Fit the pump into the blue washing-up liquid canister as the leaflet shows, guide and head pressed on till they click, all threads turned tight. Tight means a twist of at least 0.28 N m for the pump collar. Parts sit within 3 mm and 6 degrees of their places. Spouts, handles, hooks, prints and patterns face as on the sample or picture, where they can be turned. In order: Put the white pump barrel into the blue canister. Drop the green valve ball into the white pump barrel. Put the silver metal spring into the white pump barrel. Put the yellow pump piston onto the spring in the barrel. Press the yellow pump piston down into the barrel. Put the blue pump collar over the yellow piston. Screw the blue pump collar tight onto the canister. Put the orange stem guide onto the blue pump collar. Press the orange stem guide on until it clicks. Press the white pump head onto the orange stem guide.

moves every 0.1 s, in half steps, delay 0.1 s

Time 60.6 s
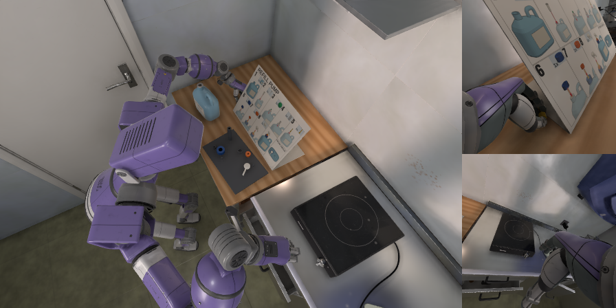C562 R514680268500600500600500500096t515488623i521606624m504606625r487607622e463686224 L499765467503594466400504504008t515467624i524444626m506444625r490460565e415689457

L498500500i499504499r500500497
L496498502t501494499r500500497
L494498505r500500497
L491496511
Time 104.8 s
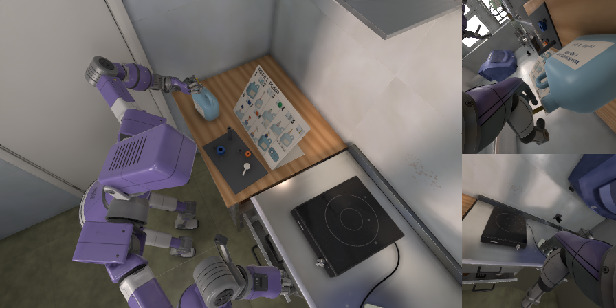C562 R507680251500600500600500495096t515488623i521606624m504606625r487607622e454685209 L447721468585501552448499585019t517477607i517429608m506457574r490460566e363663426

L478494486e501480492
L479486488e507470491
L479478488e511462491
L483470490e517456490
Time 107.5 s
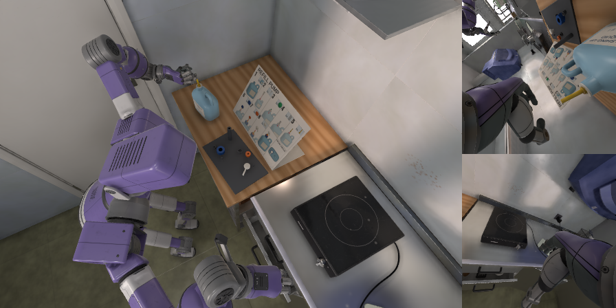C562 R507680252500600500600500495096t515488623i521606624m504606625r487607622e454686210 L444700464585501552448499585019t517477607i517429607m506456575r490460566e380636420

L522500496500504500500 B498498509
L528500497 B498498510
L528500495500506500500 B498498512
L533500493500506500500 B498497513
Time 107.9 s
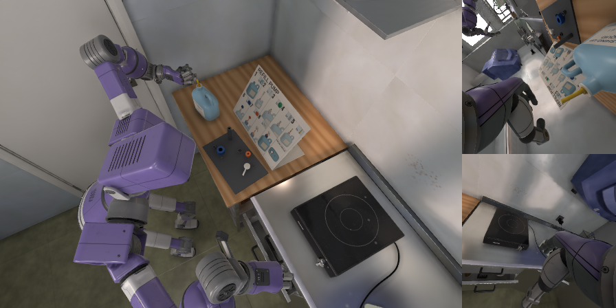C562 R508680254500600500600500498096t515488623i521606624m504606625r487607622e456686211 L444700464585501552448499585019t517477607i517429607m506456575r490460566e378637420

L538502494500506500500 B497497515
L541498492500506500500 B496497516
L543498492500508500500 B496497518
L546500493500508500500 B496496519
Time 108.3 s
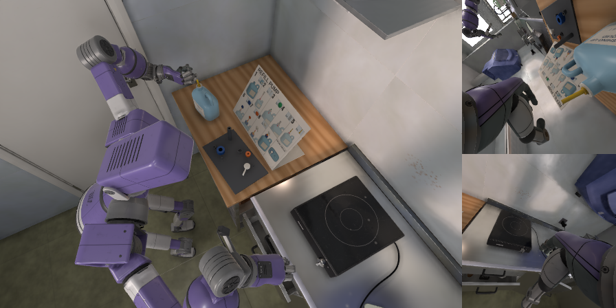C562 R510680258500600500600500502096t515488623i521606624m504606625r487607622e459686212 L445700464585502552448499585019t517477607i517429607m506456575r490460566e375637420

L549500491500508500500 B496495521
L553500489500508500500 B496495521
L555500488500510500500 B496496522
L557502490500510500500 B496496523
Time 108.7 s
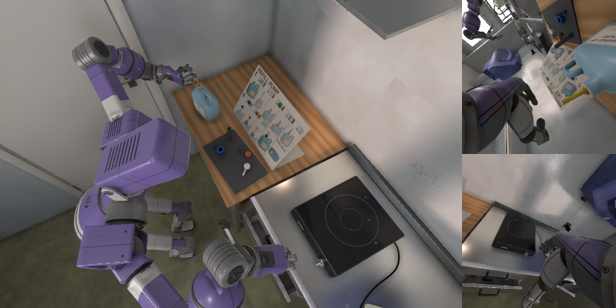C562 R511680263500600500600500508096t515488623i521606624m504606625r487607622e464686215 L445700463585501552448499585019t517477607i517429607m506456575r490460566e370638420

L557500490500510500500e524506518 B496495524
L559500488500510500500e526508519 B495495524
L561500488500510500500 B495495525
L561500488500510500500 B495495525
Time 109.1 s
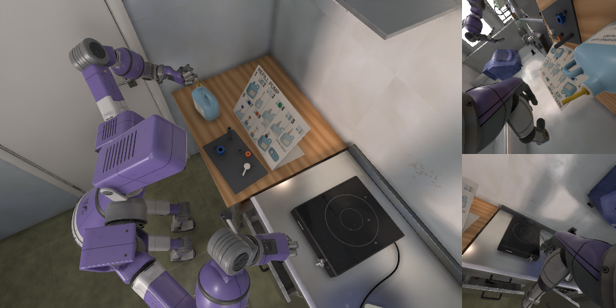C562 R513680270500600500599500515096t515488623i521606624m504606625r487607622e469685219 L446700463586502552448499586019t517477607i517429607m506456575r490460566e366640421

L563500489500510500500 B495495526
L565500487500512500500 B495495526
L563500487500512500500 B495495526
L561500488500510500500 B495495525
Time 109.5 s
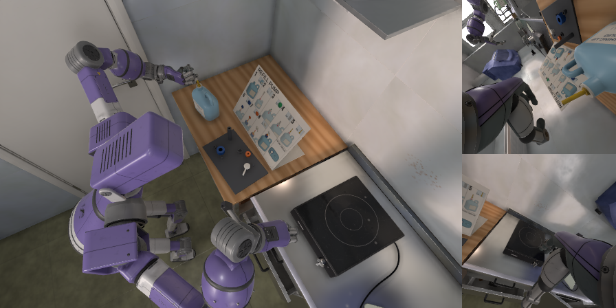C562 R514680278500600500597500522096t515488623i521606624m504606625r487607622e474686223 L446700463586501551449499586019t517477607i517429607m506456575r490460566e360643421

L561500488500510500500 B495495525
L561498488500510500500 B495495525
L559500488500510500500 B495495525
L557502488500510500500 B496495524
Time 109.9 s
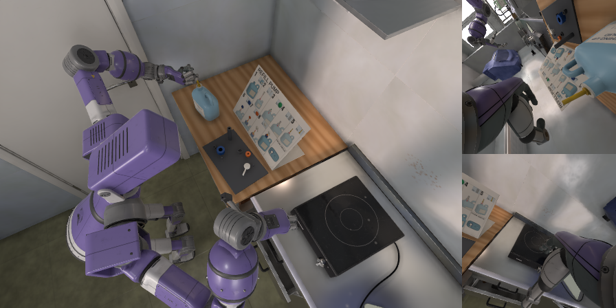C562 R515680285500600500596500529096t515488623i521606624m504606625r487607622e478686227 L446700463586502551449499586019t517477607i517429607m506456575r490460566e354647422

L557500488500510500500 B496495523
L555500490500510500500e524516520 B496495523
L553500489500508500500 B496496522
L549500489500508500500 B496496521
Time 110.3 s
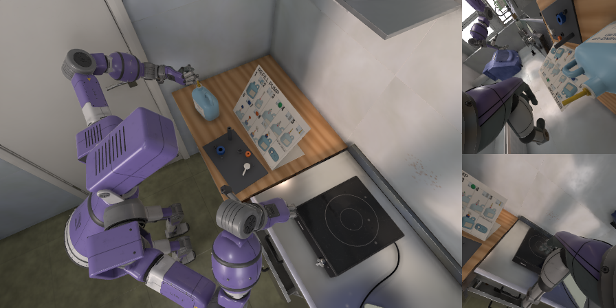C562 R515680292500600500593500536096t515488623i521606624m504606625r487607622e483686232 L447700463586501551449499586019t517477607i517429607m506456575r490460566e350651422

L545500491500508500500 B496496519
L543500492500508500500 B496496518
L539498492500506500500 B497497516
L538500494500506500500 B497497515
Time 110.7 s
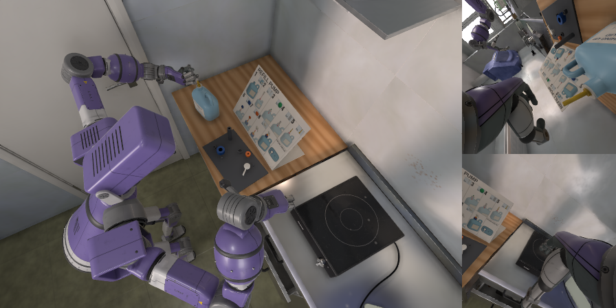C562 R515680297500600500591500541096t515488623i521606624m504606625r487607622e486686236 L447700462586501551449499586019t517477607i517429607m506456575r490460566e346655422

L534500495500506500500 B497497514
L530502495500506500500 B498497512
L525500493 B498498511
L522500496500504500500 B498499509
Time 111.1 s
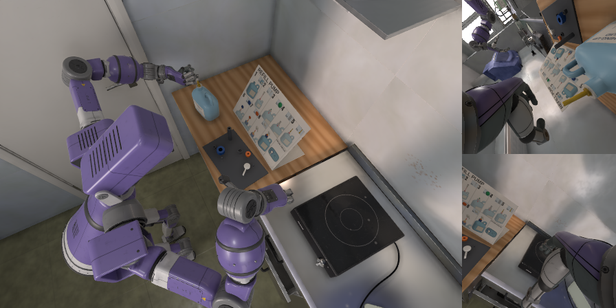C562 R514680301500600500590500544096t515488623i521606624m504606625r487607622e488686239 L447700463586501551449499586019t517477607i517429607m506456575r490460566e343659422

L516500498 B498499507
L510500499 B499499505
L510500497500502500500 B500499504
hold
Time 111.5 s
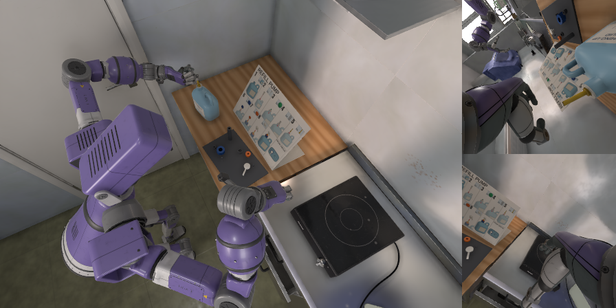C562 R514680303500600500589500546096t515488623i521606624m504606625r487607622e489686240 L447700463586501551449499586019t517477607i517429607m506456575r490460566e341661421

hold
hold
hold
hold
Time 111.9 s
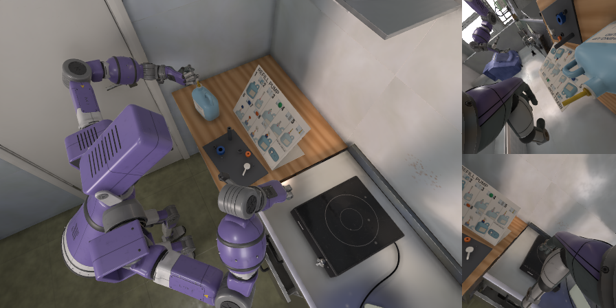C562 R514680303500600500589500546096t515488623i521606624m504606625r487607622e489686240 L447700463586501551449499586019t517477607i517429607m506456575r490460566e341661422

hold
Lt500501502i500499504m500500501
Lt501507510i500490512m499498515
Lt501520517i503477517m499486536
Lt501529514i503470511m500455546
Lt500526506i506478503m501442532
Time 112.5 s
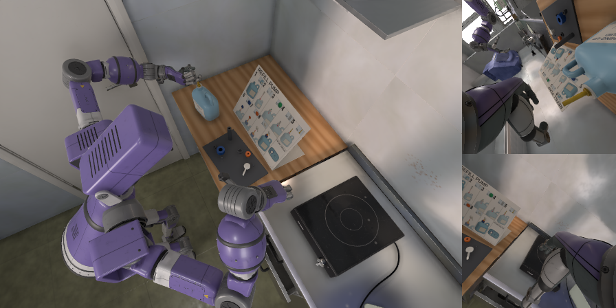C562 R514680303500600500589500546096t515488623i521606624m504606625r487607622e489686240 L447700463586501551449499586028t518481614i517422617m505456585r490460566e341661422

Lt497514500i505493500m501459512
Lt497507498i503498499m501477500
hold
Lm500495500
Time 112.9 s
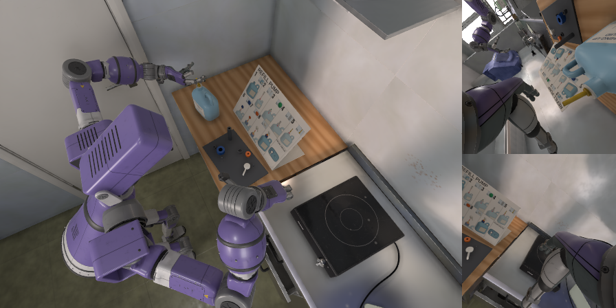C562 R514680303500600500589500546096t515488623i521606624m504606625r487607622e489686240 L447700463586501551449499586096t517510624i523396625m506400626r490460566e341661422

hold
hold
L502498504498498502500
L507496507494492503500
L509494513488488505500e496502498
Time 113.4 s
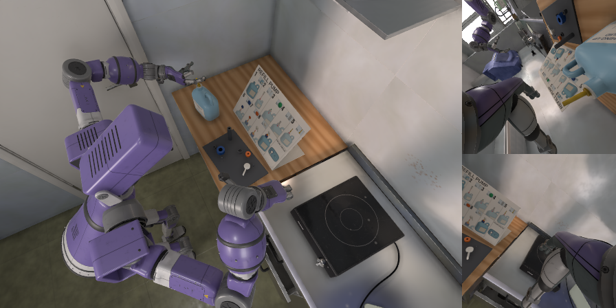C562 R514680303500600500589500546096t515488623i521606624m504606625r487607622e489686240 L447700463586502551449499586096t515513623i523399626m506393625r490460566e341661422

L512492515484484506500e494504499
L514488521481480508500e496500498
L514484521477474508500e494498497
L512484523471470509500e494498497
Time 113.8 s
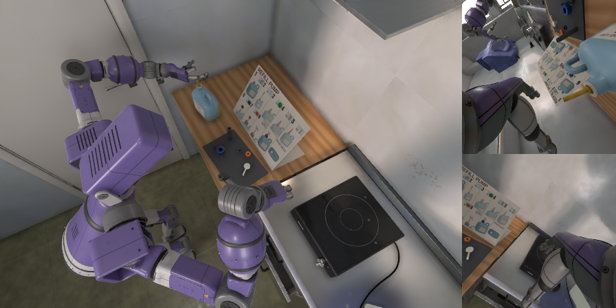C562 R514680303500600500589500546096t515488623i521606624m504606625r487607622e489686240 L449699466580511560440505580096t515513623i523399626m506393625r490460566e341661421

L508480523467466509500e494500497
L502480524465464508500e492502497
L493480529462460506500e488510497
L484484536458454502500
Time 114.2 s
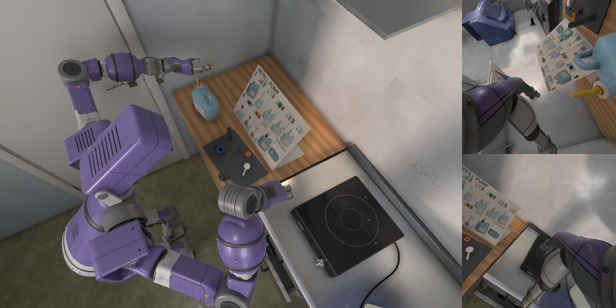C562 R514680303500600500589500546096t515488623i521606624m504606625r487607622e489686240 L450696472563531572423517561096t515513623i523399626m506393625r490460566e339661421

L474490541454450501500
L468496537452450499500
L465500532449448497500e493546509
L462504524447448495500e497558512
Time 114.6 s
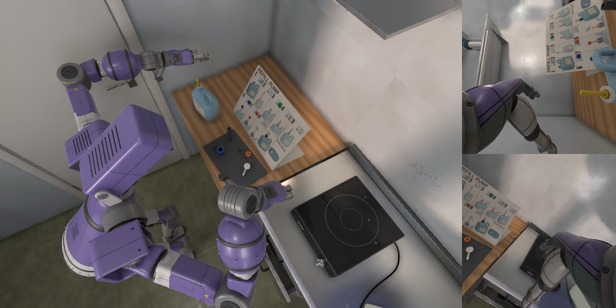C562 R514680303500600500589500546096t515488623i521606624m504606625r487607622e489686240 L445694479538555575408530525096t515513623i523399626m506393625r490460566e337666421

L466516518447452495500e508562515
L473526511445454496500e518564518
L486532499443460498500e532566521
L497528486446466500500e542560522
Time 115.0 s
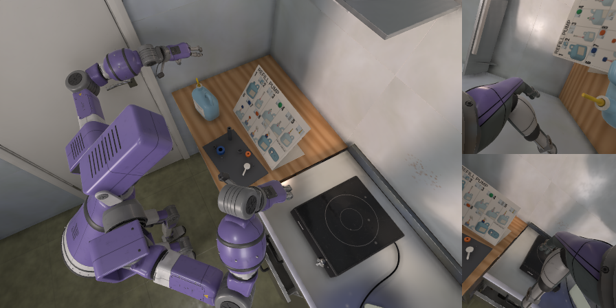C562 R514680303500600500589500546096t515488623i521606624m504606625r487607622e489686240 L437698482517580557408534479096t515513623i523399626m506393625r490460566e338678424

L505528473450474501500e546554519
L512520465454478503500e550542517
L516514460458484506500e556532516
L518502460465488508500e552520513
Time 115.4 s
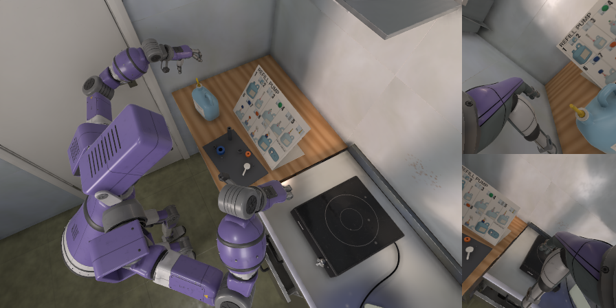C562 R514680303500600500589500546096t515488623i521606624m504606625r487607622e489686240 L438704477508596527415521451096t515513623i523399626m506393625r490460566e348689428

L516500462471492507500
L515496466477494506500
L509498473483496506500
L506496479488498505500
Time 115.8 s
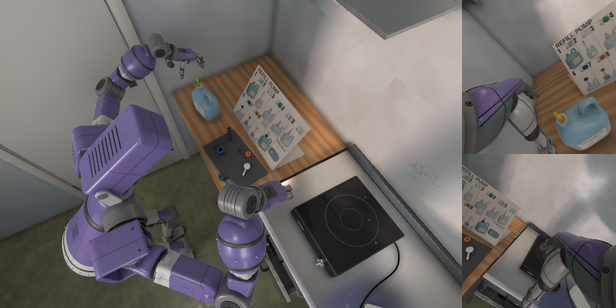C562 R514680303500600500589500546096t515488623i521606624m504606625r487607622e489686240 L440704469503600507418506443096t515513623i523399626m506393625r490460566e357692430

L503498490
hold
L500500500
hold
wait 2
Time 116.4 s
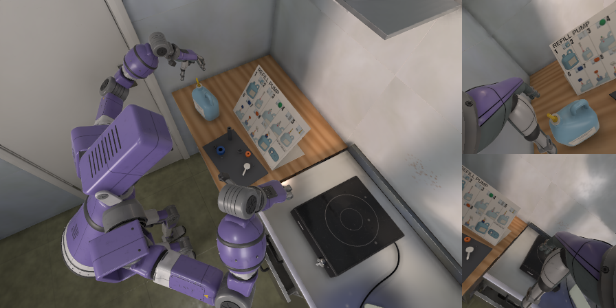C562 R514680303500600500589500546096t515488623i521606624m504606625r487607622e489686240 L442704465500600500419500442096t515513623i523398626m506393625r490460566e360693431

hold
hold
hold
hold
hold
hold
hold
hold
hold
hold
hold
hold
Li501496499
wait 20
Lt500493502i500502501m500502500
Lt500487502i500508501m500508500
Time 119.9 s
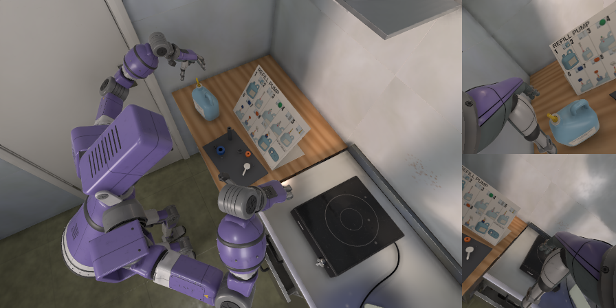C562 R514680303500600500589500546096t515488623i521606624m504606625r487607622e489686240 L442704465500600500419500442096t515513623i524395625m506393625r490460566e360693431

Lt500483501i500512501m500512500
Li500511500m500512500
Lt500490500i500510500m500512500
Lt500488500i500510500m500512500
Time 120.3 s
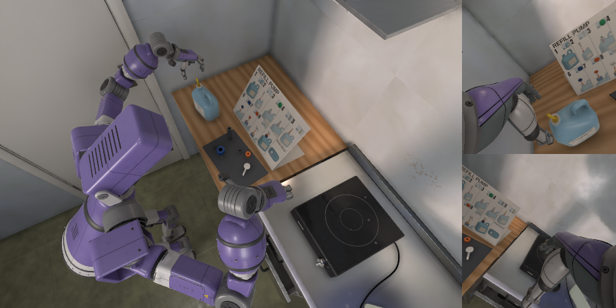C562 R514680303500600500589500546096t515488623i521606624m504606625r487607622e489686240 L442704465500600500419500442075t515496624i524407626m506405625r490460566e360693431

Lt500485500i500510500m500512500
Lt500488500i500510500m500512500
Lt500490500i500511500m500512500
Lt500491500i500512500m500512500
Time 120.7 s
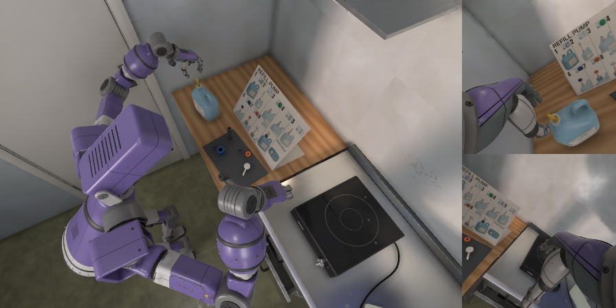C562 R514680303500600500589500546096t515488623i521606624m504606625r487607622e489686240 L442704465500600500419500442046t515481624i524420626m506420625r490460566e360693431

Lt500498500i500507500m500506500
Lt500492498i499506499m500505499r500499498
Lt500498500i500505500m500503500r500499500
Lt500497500m500504500
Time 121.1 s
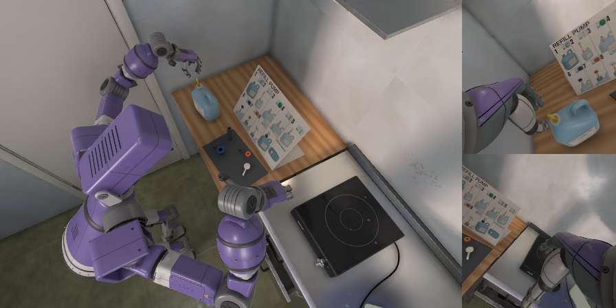C562 R514680303500600500589500546096t515488623i521606624m504606625r487607622e489686240 L442704465500600500419500442027t515473624i524431626m506431625r490460566e360693431

Lt500494499i500505499m500504499r500500499
Lt500501500i500501499m500501500r500501500
Lt500497499i500503499m500502499
L498502500t501490497i499505498m500505498r500500498
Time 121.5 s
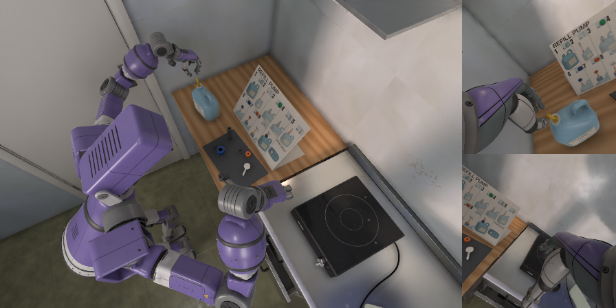C562 R514680303500600500589500546096t515488623i521606624m504606625r487607622e489686240 L442704465500600500419500442017t515468623i523437625m506436625r490460565e360693431

L498504500t502484495i499508498m500508497r500500497
L498504500t499505501i500497501m500498501r500500501
L498504500t499511503i501494502
L498504498
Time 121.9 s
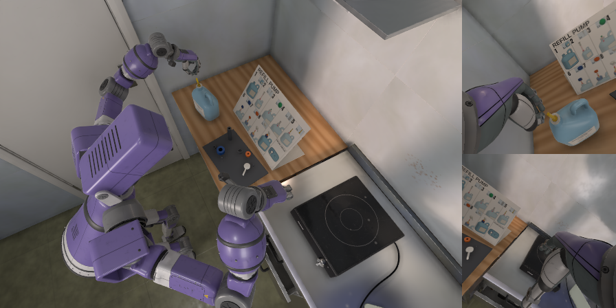C562 R514680303500600500589500546096t515488623i521606624m504606625r487607622e489686240 L441704465500600500419500442001t517458620i523443623m506441623r490460563e360693430

L498504498
hold
L498504500498500500500
L498504500
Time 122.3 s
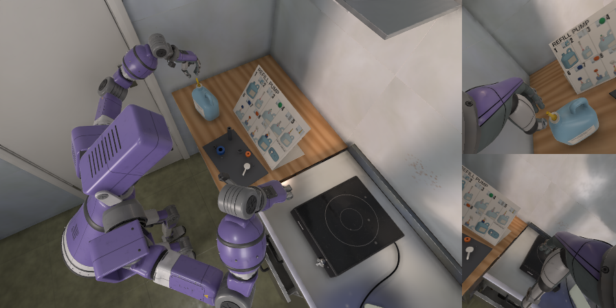C562 R514680303500600500589500546096t515488623i521606624m504606625r487607622e489686240 L441705465500600500419500441020t515471624i524436625m506436625r490460566e359693430

L498504500
L498504498
L498506498
L496504500
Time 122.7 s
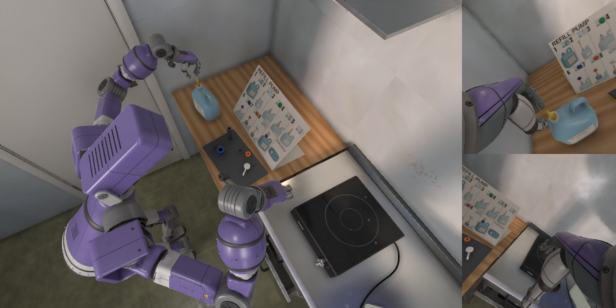C562 R514680303500600500589500546096t515488623i521606624m504606625r487607622e489686240 L440706465500600500419500441020t515471624i524436625m506436625r490460566e358693430

L496504500
L498504500
L498504498
L498504500
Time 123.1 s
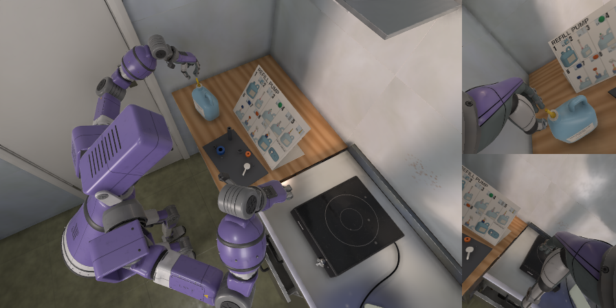C562 R514680303500600500589500546096t515488623i521606624m504606625r487607622e489686240 L440707465500600500419500442020t515471624i524436625m506436625r490460566e357692430

L498504500
L498504500
L498504498
hold
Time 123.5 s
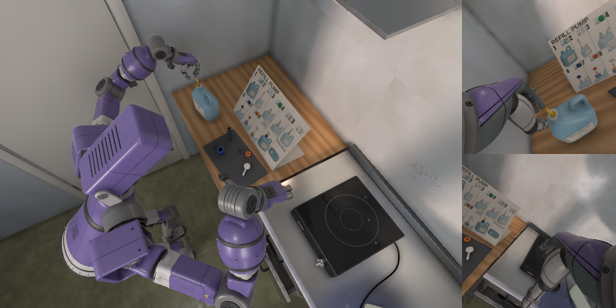C562 R514680303500600500589500546096t515488623i521606624m504606625r487607622e489686240 L439708465500600500419500442020t515471624i524436625m506436625r490460566e356692430

hold
hold
L500502500
L500504500
L498506500
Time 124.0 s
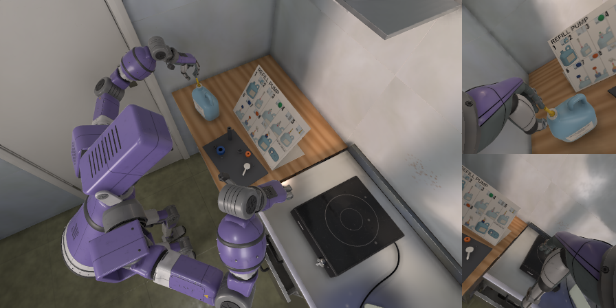C562 R514680303500600500589500546096t515488623i521606624m504606625r487607622e489686240 L439708464500600500419500441020t515471624i524436625m506436625r490460566e355692430

L498508500
L500512502
L502514502
L502514502
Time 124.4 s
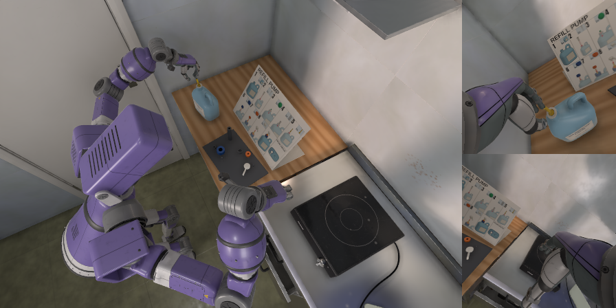C562 R514680303500600500589500546096t515488623i521606624m504606625r487607622e489686240 L439710465500600500419500441020t515471624i524437625m506436625r490460566e355692430

L502518502500500500500
L502522504i500497501
L502522504i501496501
L502522502i501495502
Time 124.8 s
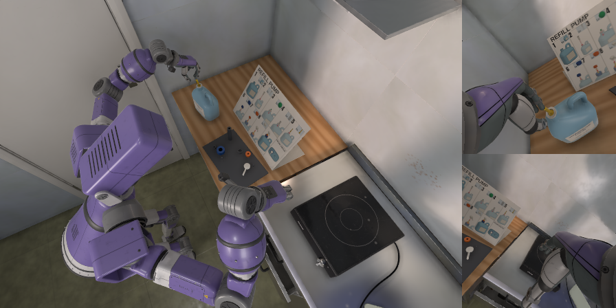C562 R514680303500600500589500546096t515488623i521606624m504606625r487607622e489686240 L439712465501600500419501441019t515471624i523439624m506436625r490460566e354692429

L502522500i501494502
L500524500i501492503
hold
Li502490503
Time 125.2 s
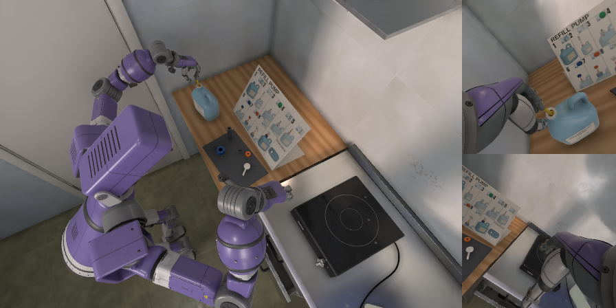C562 R514680303500600500589500546096t515488623i521606624m504606625r487607622e489686240 L440712465502600501419502441018t515471624i523440624m506436625r490460566e353692429

hold
Li502489503
Li502488503
Li502488503
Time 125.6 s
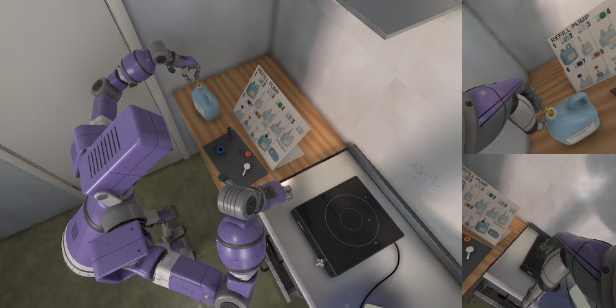C562 R514680303500600500589500546096t515488623i521606624m504606625r487607622e489686240 L440712465502600501419502441019t515471624i523439624m506436625r490460566e353692429

L500526500i502489503
hold
Li501493502
hold
